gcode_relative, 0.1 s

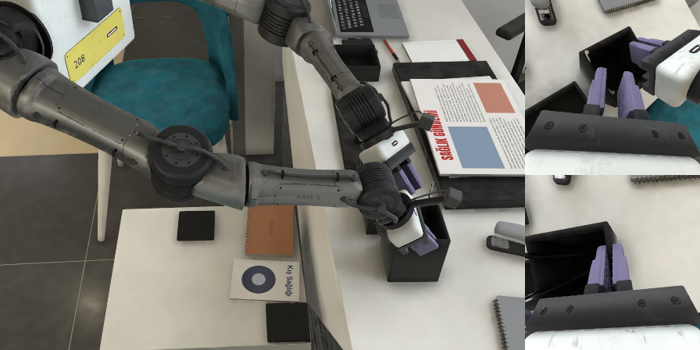R 806 -110 861, 59 23 -78, 36 -93 0, 6. L 752 -30 911, 69 -35 -64, -34 -93 15, 19. Base. Camera 782 -916 1707, -25 70 -67, 94 35 1

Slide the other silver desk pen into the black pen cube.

T1 G91 G1 X0.0 Y0.0 Z0.0 A0.0 B0.0 C0.0 S31.9
T2 G91 G1 X-11.7 Y6.6 Z9.8 A0.0 B0.0 C0.0 S58.5
